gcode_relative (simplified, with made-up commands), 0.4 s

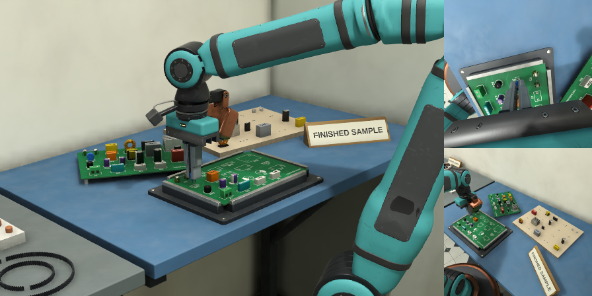R 379 114 58, -1 0 -100, 100 -9 -1, 5. Base. Camera -585 1161 601, 61 -72 -33, -77 -64 -1

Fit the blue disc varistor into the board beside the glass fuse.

G91 G1 X-0.3 Y0.2 Z-9.3 A0.0 B0.0 C0.0 S0.0
